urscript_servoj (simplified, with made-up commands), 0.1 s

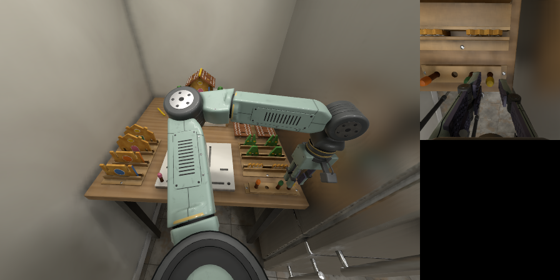R joints -16 108 79 120 68 90 77, 497 -293 75, 0 0 -100, -4 -100 0, 30. Torso joints 618. Base. Head 0 43. Camera 239 0 503, 73 0 -68, 0 -100 0
servoj([-0.2862, 1.8931, 1.3726, 2.0927, 1.1932, 1.5761, 1.3441])
rq_move(191)
set_torso([0.618])
set_base([0.000, 0.000, 0.0000])
set_head([-0.0001, 0.7507])

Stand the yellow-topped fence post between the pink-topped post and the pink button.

servoj([-0.2853, 1.8746, 1.4056, 2.1118, 1.2269, 1.5514, 1.3357])
